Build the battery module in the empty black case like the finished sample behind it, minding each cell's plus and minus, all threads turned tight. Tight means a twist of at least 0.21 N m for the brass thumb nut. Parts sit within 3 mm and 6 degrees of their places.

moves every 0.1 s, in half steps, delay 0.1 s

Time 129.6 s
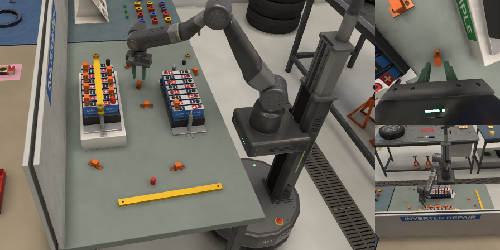C543 R465759597500600500402500518034e542657570

R504518498500502500500
R504536498500504500500
R502544498
R502538500
R502522500
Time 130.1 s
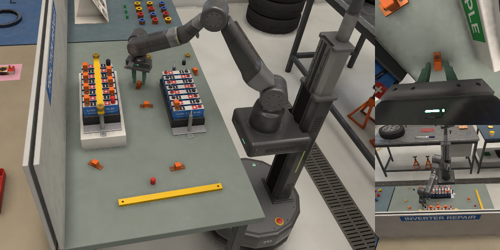C543 R465767597500600500402500520034e540659570

hold
hold
R502498498500500502466
hold
hold
hold
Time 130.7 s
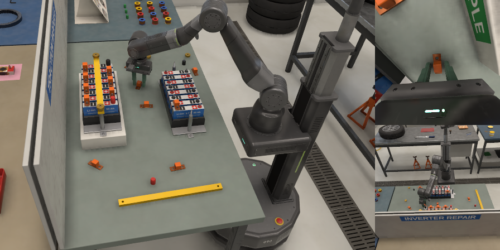C543 R465769597500600500402500520034e539660570

hold
hold
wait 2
R504472500
R506442498
R518410495500494500500
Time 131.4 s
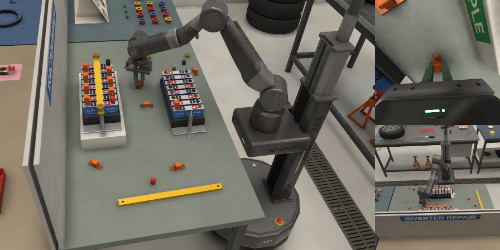C543 R465767597500600500402500520019e540659570

R536396490500486500500
R563398485500476500500
R587414478500466498500
R603438475500458498500
R607460473500456500500
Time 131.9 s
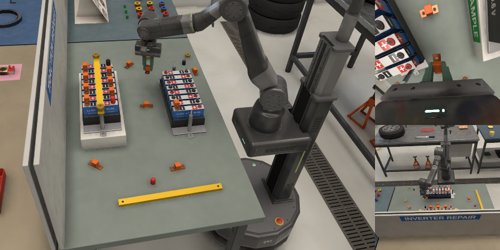C543 R478742594500600500400500503019e558645567

R585488478500466500500
R558508487500478498500
R528512495
hold
R502500500500500500500
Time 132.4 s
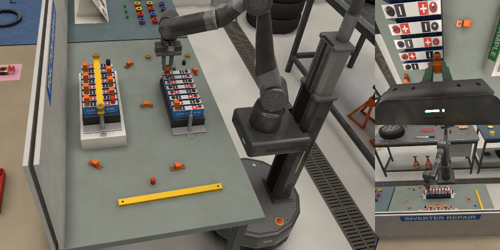C543 R497739590500600500403500476019e575637564

hold
R502500500
R500504498
R500510500
R500516500
R500518500
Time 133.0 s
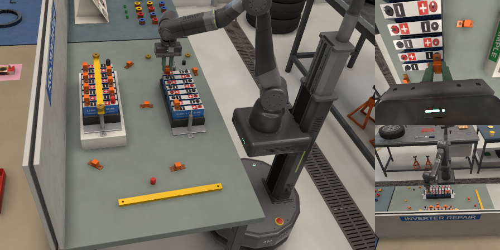C543 R497741590500600500403500476019e574637565

R502518498
R502516500
R502510500
hold
hold
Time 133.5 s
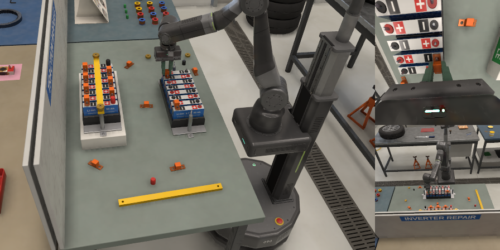C543 R497745590500600500403500476019e572638565

R502500498500500500510
R502500498500500500508
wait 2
R502500500
hold
R502488500
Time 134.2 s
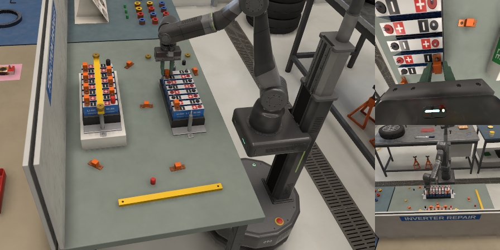C543 R497745590500600500403500476027e572638565

R502466500
R515454515500500500507
R538456542500498500500
R559470567
R572488581500498500500
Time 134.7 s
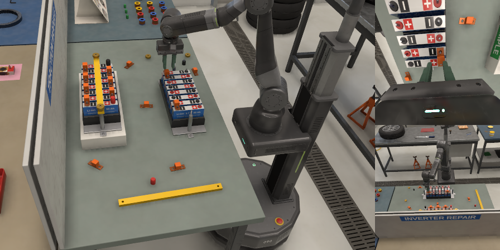C543 R500738594500600500403500476027e577636566

R576502589500496500500
R578512591
R576522587502496500500
R572536583502496500500
R565554575
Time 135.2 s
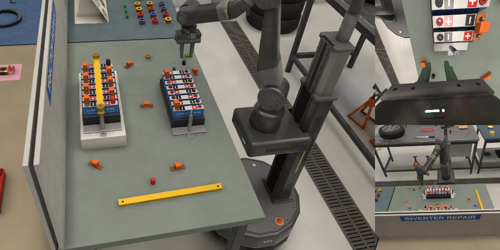C543 R520739618500600499404500473034e586634572

R553576562502498500500
R536580540502498500500
R517570517
R506546504
hold
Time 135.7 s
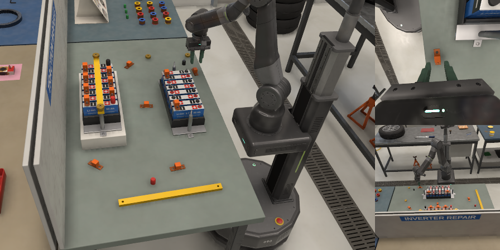C543 R532757633500600500404500471034e580638582

R502502498
hold
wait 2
R500498498
R498498498
hold
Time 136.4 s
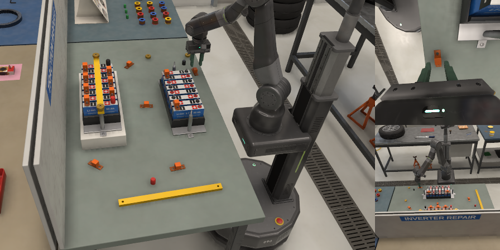C543 R532760633500600500404500471034e578638583

hold
hold
R502518500
R500538500
R500544498
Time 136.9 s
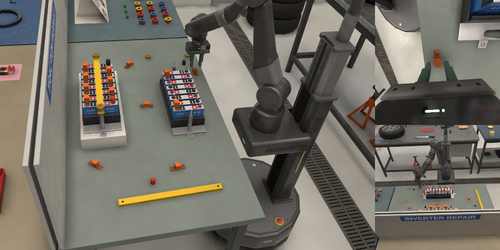C543 R532762633500600500404500471034e577639583

R502538498
R502522498
hold
hold
R502498498500498500466
R502500498
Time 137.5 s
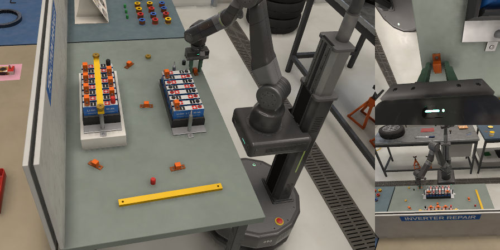C543 R531769633500600500404500471034e573641586

hold
hold
hold
hold
hold
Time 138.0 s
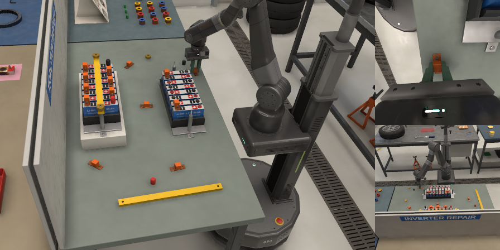C543 R531769633500600500405500470019e573641586

hold
R500472498
R500444492500502500500
R497418472
R492406448500502500500
R485410423
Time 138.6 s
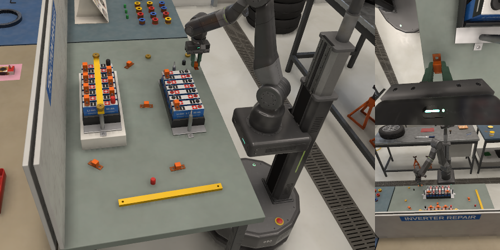C543 R531756629500600500404500471019e579638581

R480422407500504500500
R479436395498506500500
R479446389498504500500
R477460385498504500500
R477476389498504500500
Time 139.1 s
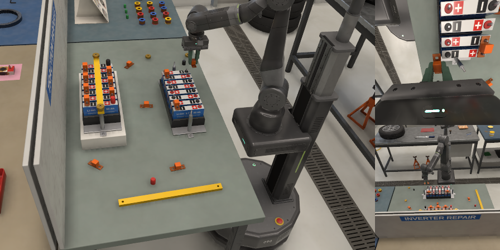C543 R525737602500600501403500475019e595632566

R484506419498504500500
R492530454
R495526482
hold
hold
